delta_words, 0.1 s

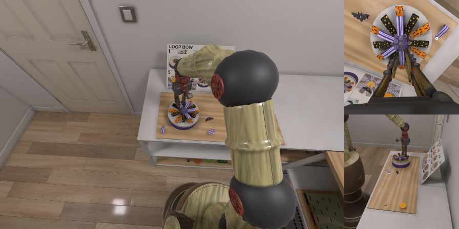R 51 743 515, 0 100 2, -89 0 -45, 24. Base. Camera 850, 0 86 50, 100 0 0

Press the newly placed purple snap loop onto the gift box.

R right 4 up 18 near 5 tipaway 7 tipleft 4 close 24 B500500500
